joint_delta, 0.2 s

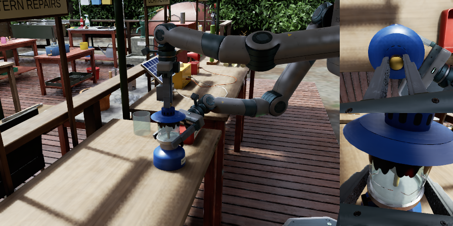R joints 26 -3 -14 76 -138 40 -41, 800 33 914, 72 61 -34, 65 -76 0, 97. L joints 80 -1 -63 40 -117 99 23, 784 20 1060, 0 0 -100, -24 -97 0, 27. Torso joints 825. Base. Camera 808 1144 1442, -2 -94 -35, -100 3 -2

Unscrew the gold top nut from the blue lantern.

R500500499496502496497490 L487492548497452516843474 T502 B500500500
